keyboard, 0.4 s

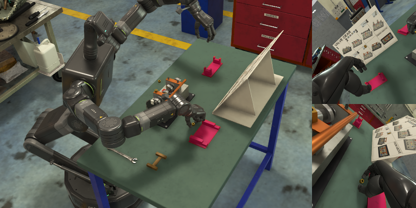R 81 1254 1258, 0 100 0, 71 0 70, 12, tips 15 28 125, 16 65 125, 7 44 74, -10 40 66, -21 39 59. L 165 1057 1663, 0 100 0, -82 0 58, 46, tips 14 -16 125, 24 -76 125, 6 -77 125, -10 -40 66, -21 -39 59. Camera 2119, -5 67 74, 100 7 0

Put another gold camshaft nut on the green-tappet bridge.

R> r1 x10 thumb 0 6 0 index 0 -7 0
